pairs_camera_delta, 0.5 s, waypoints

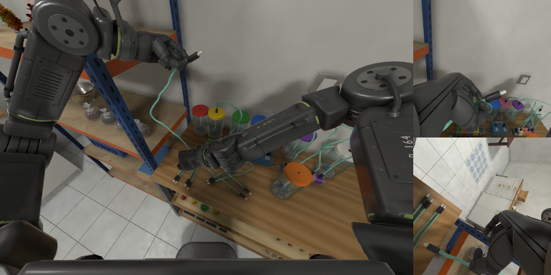R -65 68 502, -26 -19 95, -83 54 -12, 16, tips 14 20 90, 14 59 91, 6 37 62, -8 34 56, -18 33 50. L -43 -167 323, 81 48 34, -17 74 -65, 0, tips 15 -36 89, 15 -50 90, 6 -38 53, -9 -36 47, -18 -35 42. Base. Head 0 49. Camera 672, 0 -66 -75

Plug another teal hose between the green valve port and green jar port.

R: position x=-3 y=-2 z=+74 rotation rx=+2.2 ry=+15.2 rz=+4.0 grip=+1 thumb thumb_x=+0 thumb_y=-1 thumb_z=+0 index index_x=+0 index_y=+1 index_z=+0 middle middle_x=+0 middle_y=+0 middle_z=+0 little little_x=+1 little_y=-1 little_z=+0 | L: position x=-1 y=+0 z=+0 thumb thumb_x=+6 thumb_y=-25 thumb_z=-22 index index_x=+6 index_y=+25 index_z=-20 middle middle_x=+0 middle_y=+0 middle_z=+0 ring ring_x=+0 ring_y=+0 ring_z=+0 little little_x=+1 little_y=+1 little_z=+1 | base forward=+0 left=+0 turn_left=+0.0 | head pan=+0.1 tilt=+0.0
